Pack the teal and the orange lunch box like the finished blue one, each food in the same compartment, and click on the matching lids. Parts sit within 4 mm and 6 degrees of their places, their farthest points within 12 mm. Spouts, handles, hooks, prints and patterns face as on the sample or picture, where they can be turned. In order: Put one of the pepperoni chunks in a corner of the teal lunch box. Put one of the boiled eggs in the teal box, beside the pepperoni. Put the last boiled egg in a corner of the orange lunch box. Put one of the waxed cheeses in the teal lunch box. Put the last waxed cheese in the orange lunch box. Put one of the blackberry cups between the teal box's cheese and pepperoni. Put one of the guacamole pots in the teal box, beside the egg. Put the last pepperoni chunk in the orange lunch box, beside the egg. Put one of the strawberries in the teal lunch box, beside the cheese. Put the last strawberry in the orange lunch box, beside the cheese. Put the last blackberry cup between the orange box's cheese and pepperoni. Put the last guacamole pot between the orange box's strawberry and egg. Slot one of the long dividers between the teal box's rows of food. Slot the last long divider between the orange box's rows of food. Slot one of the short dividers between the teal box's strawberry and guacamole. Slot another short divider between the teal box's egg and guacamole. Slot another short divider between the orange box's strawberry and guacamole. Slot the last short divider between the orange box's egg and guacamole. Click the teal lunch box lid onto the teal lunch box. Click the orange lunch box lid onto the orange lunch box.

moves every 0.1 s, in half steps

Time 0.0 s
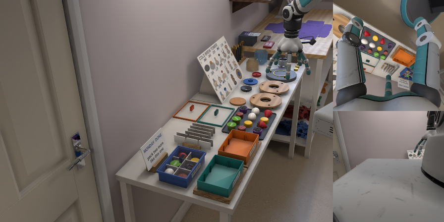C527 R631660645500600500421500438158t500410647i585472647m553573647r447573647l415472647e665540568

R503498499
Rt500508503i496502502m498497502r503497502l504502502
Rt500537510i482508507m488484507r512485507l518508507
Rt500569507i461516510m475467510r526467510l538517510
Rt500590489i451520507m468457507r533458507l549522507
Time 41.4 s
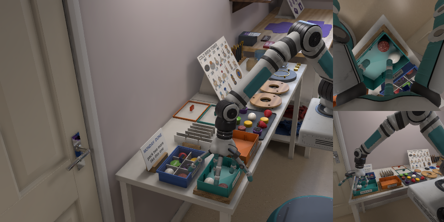C527 R543721540489597479417502555157t500381627i612464629m568594630r488522656l441481647e628607594

hold
R503502501509500499500
R503506501521500499500
R503514501537500495500
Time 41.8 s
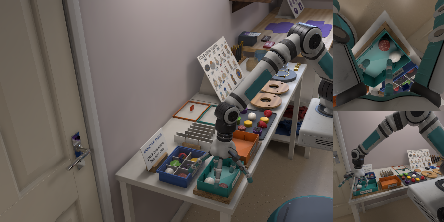C527 R544722541490599490417497555157t500381627i612464629m568594630r488522656l441481647e627608592

R504522502546502494500
R501532502533502496500
R501538502513502499500
R504532502
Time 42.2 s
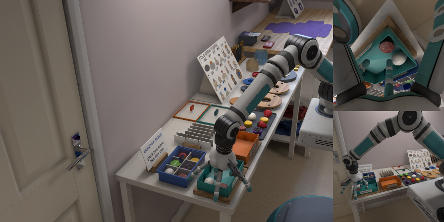C527 R544730541493599510417489555157t500381627i612464629m568594630r488522656l441481647e623616584

R504522502
R500510500
R497502499
R497498499
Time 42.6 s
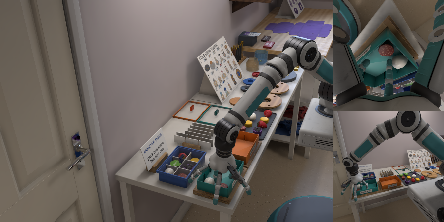C527 R543732541493599509417489555157t500381627i612464629m568594630r488522656l441481647e621617583

R497498499
R496498498
hold
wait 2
R503496501
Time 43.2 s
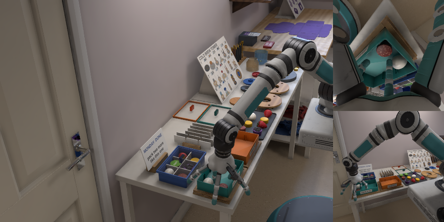C527 R542732541493599509417489555157t500381627i612464629m568594630r488522656l441481647e621618583

R504494502
R504484502
R503466501
R503438501
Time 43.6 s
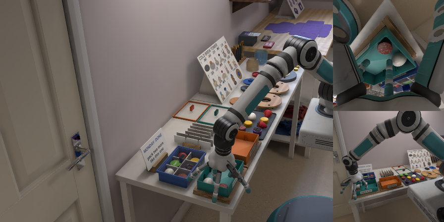C527 R542729541493599509417489555157t500381627i612464629m568594630r488522656l441481647e622616584

R503420501
R503430501
R501452502
R501474502
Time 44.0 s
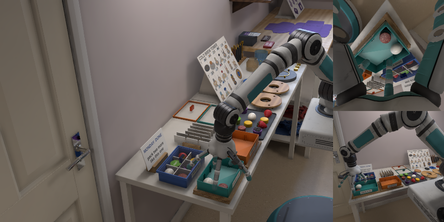C527 R543715541492599509417489555157t500381627i612463629m568594630r488522656l441481647e626612586

R500488500
R503496501
hold
hold
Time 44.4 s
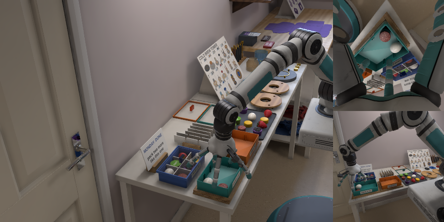C527 R542714541493599509417489555157t500381627i612464629m568594630r488522656l441481647e626611587

R508498516
R516498537
R531498568499500503500
R542498592499500506500
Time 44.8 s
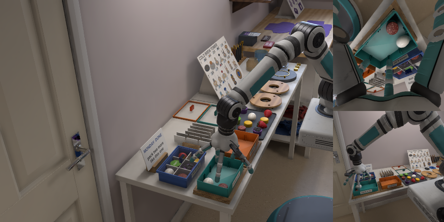C527 R547714552491599509417488555157t500381627i612464629m568594630r488522656l441481647e630607591

R548500609496500505500
R550500615498500504500
R550500615498500504500
R550500613498500504500
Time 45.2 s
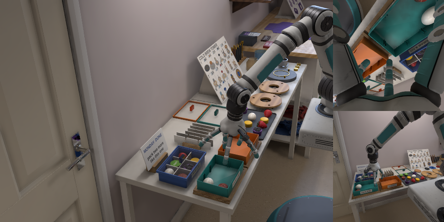C527 R557714577488599506418486555157t500381627i612464629m568594630r488522656l441481647e642596604

R551500614499500506500
R550500615499500506500
R550500615498500504500
R550502615498500504500
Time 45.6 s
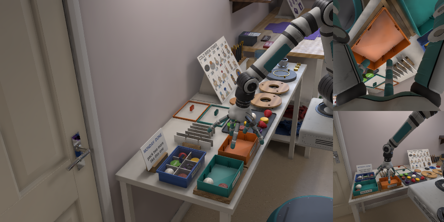C527 R568715602483599504418484555157t500381627i612464629m568594630r488522656l441481647e655590615

R551502614497500507500
R550500615497500507500
R550500615499500506500
R550502615499502503500
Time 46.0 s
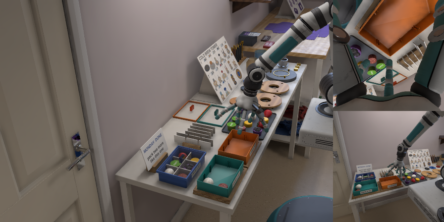C527 R579715628479598501419482556157t500381627i612463629m568594630r488522656l441481647e668587620

R550502615498502504500
R548500616499500506500
R551500617500500504500
R550502615499500503500
